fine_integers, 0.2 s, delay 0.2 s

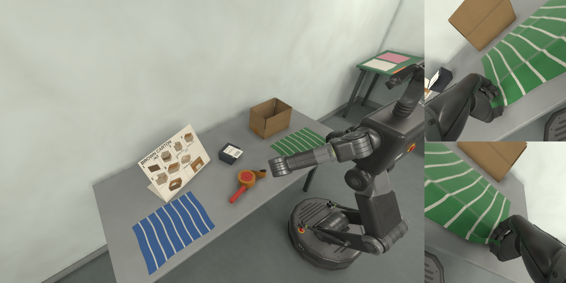R 285 -165 814, 2 0 -100, 100 0 2, 7, tips 16 40 121, 21 60 124, 4 64 124, -12 61 122, -28 63 109. L 278 163 815, 2 0 -100, -100 -1 -2, 24, tips 15 -27 124, 21 -66 125, 4 -66 125, -12 -67 122, -27 -69 109. Base. Camera -254 1032 1876, 67 -33 -67, -50 -86 -8
28526,-16541,81381,22040,22118,210,712,1625,3975,12141,2069,5968,12371,430,6405,12426,-1218,6125,12196,-2780,6333,10921,27829,16267,81507,-22201,22056,-179,2380,1514,-2705,12437,2119,-6561,12529,416,-6609,12531,-1247,-6677,12170,-2739,-6894,10917,0,0,0

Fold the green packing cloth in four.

28525,-16537,81327,22047,22119,205,1349,1562,3364,12325,2067,6139,12476,430,6305,12472,-1217,5880,12192,-2780,6089,10921,27829,16341,81254,-22198,22051,-140,0,1674,-4549,11939,2017,-5623,12320,417,-6098,12420,-1247,-5972,12170,-2718,-6186,10916,-1,-5,-3
